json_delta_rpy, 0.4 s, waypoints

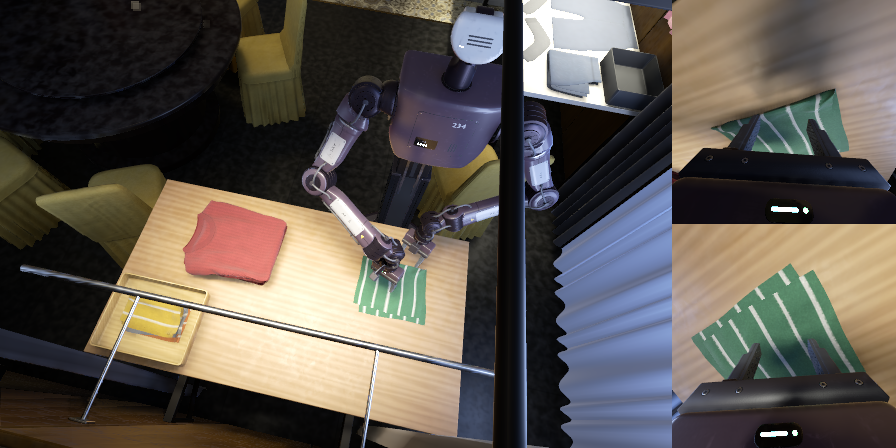R 405 -44 864, 22 2 -98, -45 -88 -12, 67. L 285 40 865, 30 -14 -94, 47 88 1, 67. Base. Camera 905 -188 2265, -45 -5 -89, -19 98 4

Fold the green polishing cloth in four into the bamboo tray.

{"right": {"position": {"x": 34.1, "y": 21.4, "z": -9.7}, "rotation": {"roll": -2.5, "pitch": 4.8, "yaw": 14.6}, "grip": 0.64}, "left": {"position": {"x": 15.7, "y": -21.6, "z": -10.7}, "rotation": {"roll": 0.8, "pitch": 5.4, "yaw": 14.8}, "grip": 0.64}}
